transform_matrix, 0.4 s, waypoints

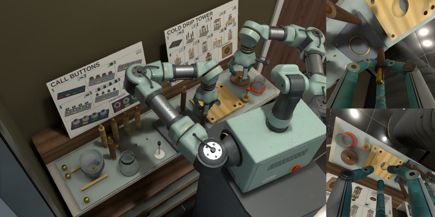R 418 -161 247, 0 0 -100, -14 99 0, 36, tips 0 -26 146, 23 13 146, -23 13 147. L 357 43 181, -1 0 -100, 8 -100 0, 18, tips 0 16 145, 15 -9 146, -15 -8 145. Base. Camera -392 571 1345, 56 -25 -79, -41 -91 0
right matrix: -0.990 -0.143 -0.002 0.418 -0.143 0.990 -0.001 -0.161 0.002 -0.001 -1.000 0.247; gripper: 0.036; thumb: 0.000 -0.026 0.146; index: 0.023 0.013 0.146; middle: -0.023 0.013 0.147
left matrix: 0.997 0.079 -0.005 0.357 0.079 -0.997 0.001 0.043 -0.005 -0.001 -1.000 0.181; gripper: 0.018; thumb: 0.000 0.016 0.145; index: 0.015 -0.009 0.146; middle: -0.015 -0.008 0.145
base: 0.000 0.000 0.000

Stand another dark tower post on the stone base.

right matrix: -0.990 -0.143 -0.002 0.418 -0.143 0.990 0.000 -0.161 0.002 0.000 -1.000 0.247; middle: -0.023 0.013 0.146
left matrix: 0.997 0.079 -0.005 0.358 0.079 -0.997 0.001 0.043 -0.005 -0.001 -1.000 0.167; gripper: 0.017; thumb: 0.000 -0.009 0.129; index: -0.018 0.010 0.119; middle: 0.018 0.010 0.118
